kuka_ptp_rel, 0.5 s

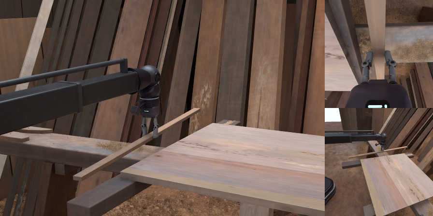R joints -39 265 242 0 -90 -8, 822 615 80, 0 0 -100, -72 69 0, 26. Torso joints 466. Camera 358 -960 541, 30 93 -22, 95 -31 -2

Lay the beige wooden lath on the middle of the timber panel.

GRIP(15.2)
SET_torso({t1 9.0})
